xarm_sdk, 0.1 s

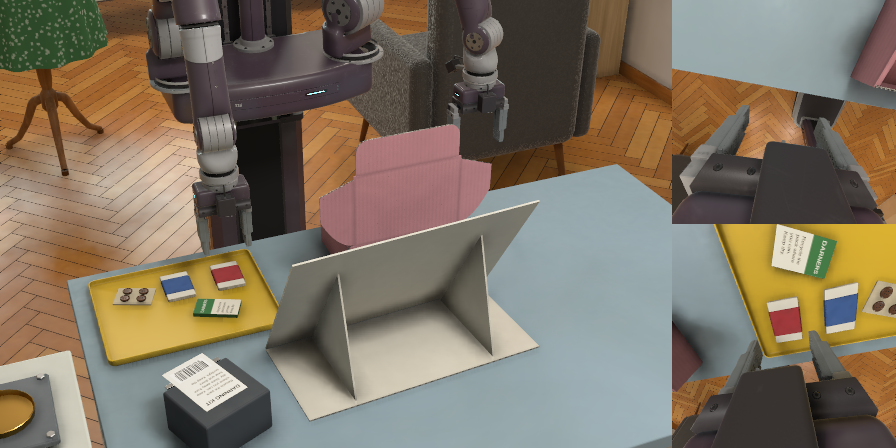R 417 -205 77, 1 1 -100, -4 -100 -1, 68. L 309 364 129, 0 0 -100, 0 -100 0, 94. Base. Camera 1915 -528 1044, -80 29 -52, 35 94 -2
right.set_servo_cartesian([417.4, -204.6, 77.1, -179.6, -0.6, -2.1])
right.set_gripper_position(617)
left.set_servo_cartesian([309.0, 364.0, 129.1, 179.9, 0.1, 0.0])
left.set_gripper_position(850)
base.move(0.0, 0.0, 0.0)

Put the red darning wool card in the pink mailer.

right.set_servo_cartesian([417.6, -205.3, 77.0, -179.9, -0.6, -2.2])
left.set_servo_cartesian([309.2, 364.2, 129.0, 179.9, 0.1, 0.0])
